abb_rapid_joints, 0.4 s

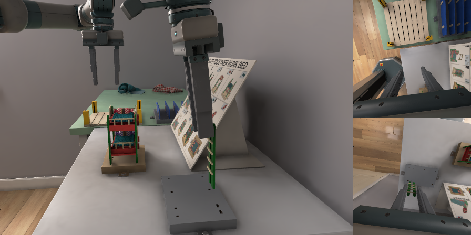R joints 91 45 -88 106 -95 88 -119, 626 -240 964, 13 0 -99, 0 100 0, 32. L joints 97 65 -89 138 97 -92 -17, 412 300 987, 0 0 -100, 100 0 0, 60. Torso joints 687. Base. Camera 527 -668 1085, 13 96 -23, 99 -13 0
T_ROB_R: MoveAbsJ [91.2,44.9,-88.5,106.0,-95.4,88.4,-119.0], vmax, fine, tool0;
T_ROB_R: g_MoveTo 32.2;
T_ROB_L: MoveAbsJ [97.1,64.6,-89.4,138.1,97.1,-92.5,-16.5], vmax, fine, tool0;
T_ROB_L: g_MoveTo 60.4;
Set_torso [686.8];
Set_base [0.0,0.0,0.0];

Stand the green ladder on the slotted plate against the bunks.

T_ROB_R: MoveAbsJ [96.1,39.5,-87.2,116.0,-90.3,92.4,-103.7], vmax, fine, tool0;
T_ROB_R: g_MoveTo 27.3;
T_ROB_L: MoveAbsJ [97.0,64.6,-89.4,138.1,97.0,-92.4,-16.5], vmax, fine, tool0;
Set_base [0.1,0.0,0.0];
